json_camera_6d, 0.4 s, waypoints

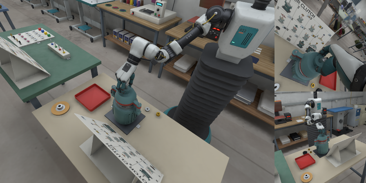R -58 -16 730, -8 69 72, -64 51 -57, 34, tips 15 23 124, 24 72 125, 6 72 125, -10 41 59, -21 40 53. Base. Camera 770, 8 -70 -71
{"arm": {"position": [-0.058, -0.016, 0.730], "rotation": [0.761, 0.507, -0.405, -0.644, 0.515, -0.566], "gripper": 0.034, "thumb": [0.015, 0.023, 0.124], "index": [0.024, 0.072, 0.125], "middle": [0.006, 0.072, 0.125], "ring": [-0.010, 0.041, 0.059], "little": [-0.021, 0.040, 0.053]}, "base": [0.000, 0.000, 0.000]}

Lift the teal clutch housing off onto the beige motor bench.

{"arm": {"position": [-0.053, -0.053, 0.692], "rotation": [0.761, 0.507, -0.404, -0.643, 0.512, -0.569], "gripper": 0.020, "thumb": [0.019, 0.055, 0.112], "index": [0.022, 0.053, 0.120], "middle": [0.006, 0.055, 0.119], "ring": [-0.010, 0.041, 0.058], "little": [-0.021, 0.040, 0.053]}, "base": [0.000, 0.000, 0.001]}
